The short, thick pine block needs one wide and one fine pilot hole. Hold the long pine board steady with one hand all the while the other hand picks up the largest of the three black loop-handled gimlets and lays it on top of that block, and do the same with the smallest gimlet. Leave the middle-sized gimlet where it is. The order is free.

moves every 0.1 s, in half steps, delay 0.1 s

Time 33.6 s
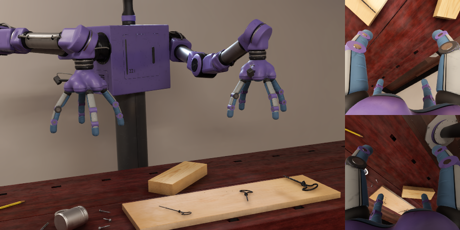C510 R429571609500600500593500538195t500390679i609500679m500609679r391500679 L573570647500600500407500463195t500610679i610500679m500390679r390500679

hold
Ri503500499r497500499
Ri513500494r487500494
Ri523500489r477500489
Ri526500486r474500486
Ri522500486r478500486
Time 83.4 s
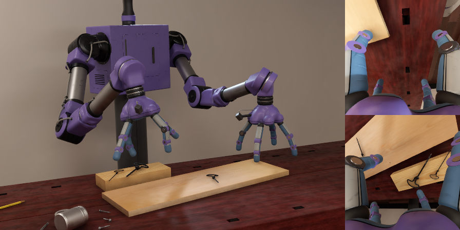C510 R477595613521597489426523564144t500418680i645500658m500582680r359500662 L587614673503600505412500548195t500610679i610500679m500390679r390500679

R555498487505534487500t500491500
R556508489504534489500t500498500r498500498
R556516489505536491500
R555520487505536491500
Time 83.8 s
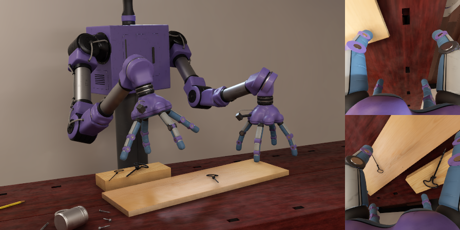C510 R490593610528595486451527583195t500390679i646500658m500610679r354500658 L587614673503600505412500548195t500610679i610500679m500390679r390500679

R555522487505536491500
R555522487504536494500
R555524487504536494500
R552528490504534494500
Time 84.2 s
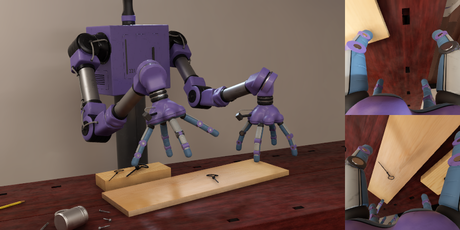C510 R502597607529594483476524594195t500390679i646500658m500610679r354500658 L587614673503600505412500548195t500610679i610500679m500390679r390500679

R547530493502534495500
R539526494500530496500
R531522497500524496500
R523518499501516497500
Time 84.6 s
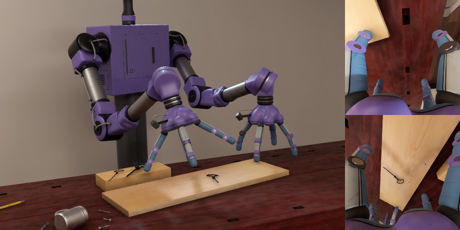C510 R512603605527594479501522598195t500390679i646500658m500610679r354500658 L587614673503600505412500548195t500610679i610500679m500390679r390500679

R515514500501512497500
R506506499
R502502499
hold
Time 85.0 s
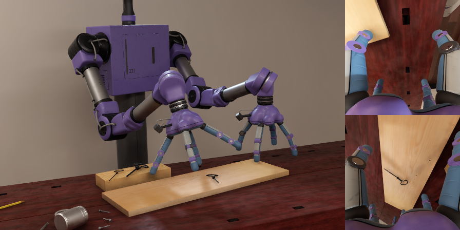C510 R516606604527593477511521597195t500390679i646500658m500610679r354500658 L587614673503600505412500548195t500610679i610500679m500390679r390500679

hold
hold
R495518504 L505484502
R493532509 L512458503506500498500
R491536510 L530434500i498500501
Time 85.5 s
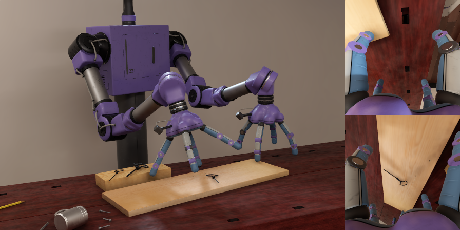C510 R515608605527593477510521597195t500390679i646500658m500610679r354500658 L587611674503600506412500548195t500610679i605499681m500390679r390500679

R495526509 L544426501i504500499
R501516497 L549434503i506500498
R508504483500502500500 L541448504502500499500
R516500471500504500500 L523470503
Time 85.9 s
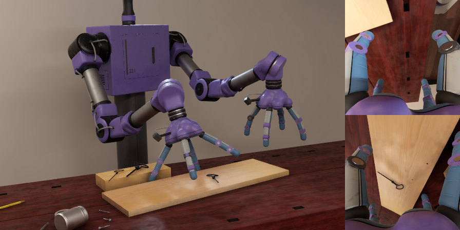C510 R515613605527593477510521597195t500390679i646500658m500610679r354500658 L596597674504600507412500548195t500610679i608499680m500390679r390500679

R523500462500506500500
R527500451500506500500 L500500500
R529500446500506500500m498496502
R531498445497508499500
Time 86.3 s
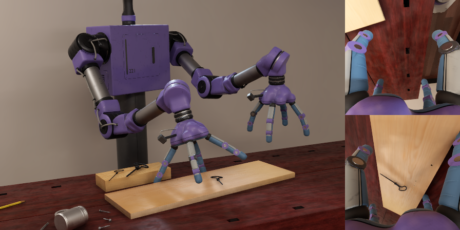C510 R520613597526594477514520597195t500390679i646500657m501613677r354500658 L598595674504600508412500548195t500610679i609499679m500390679r390500679

R530498443497508499500m498495502
R530498443497508499500m497494502
R528500444497510499500m497494502
R529500446497510499500m497494502
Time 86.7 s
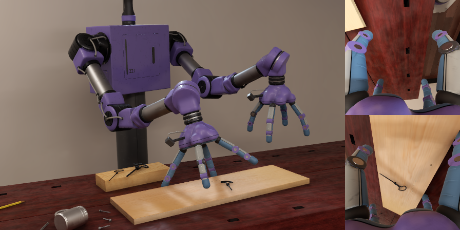C510 R526613585524594475519520596195t500390679i646500657m501611678r354500658 L598595674504600507412500548195t500610679i609499679m500390679r390500679

R531498445497508499500m498495502
R529498446497508499500
R526498449497508499500m499495502
R524498455497506499500m499496502
